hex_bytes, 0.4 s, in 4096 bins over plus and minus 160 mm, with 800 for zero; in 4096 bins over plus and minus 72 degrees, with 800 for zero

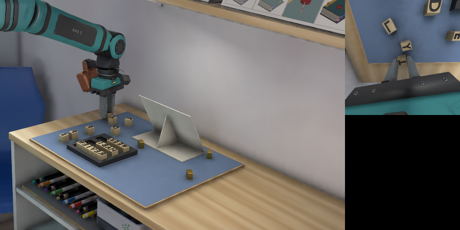R -163 677 1717, 0 100 0, -54 0 -84, 25. Camera 1490, 3 36 93, 100 -7 0

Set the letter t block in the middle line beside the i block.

7FD800791800800800FFF
